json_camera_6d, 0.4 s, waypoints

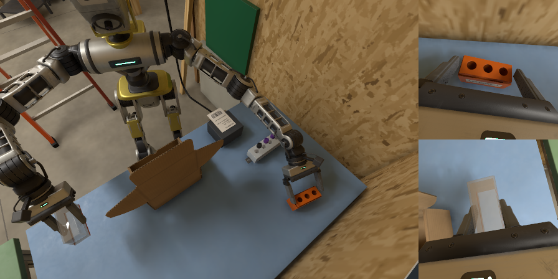R -391 245 581, 34 82 47, -81 51 -29, 44. L 355 197 737, 32 94 12, -92 34 -19, 110. Base. Camera 1656, -1 -50 -86
{"right": {"position": [-0.391, 0.245, 0.581], "rotation": [0.470, 0.282, -0.836, -0.814, 0.505, -0.287], "gripper": 0.044}, "left": {"position": [0.355, 0.197, 0.737], "rotation": [0.221, 0.044, -0.974, -0.921, 0.337, -0.194], "gripper": 0.110}, "base": [0.000, 0.000, 0.000]}

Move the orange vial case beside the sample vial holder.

{"right": {"position": [-0.391, 0.245, 0.581], "rotation": [0.471, 0.282, -0.836, -0.813, 0.506, -0.287], "gripper": 0.034}, "left": {"position": [0.357, 0.200, 0.738], "rotation": [0.220, 0.043, -0.975, -0.920, 0.341, -0.193], "gripper": 0.070}, "base": [0.000, 0.000, 0.000]}
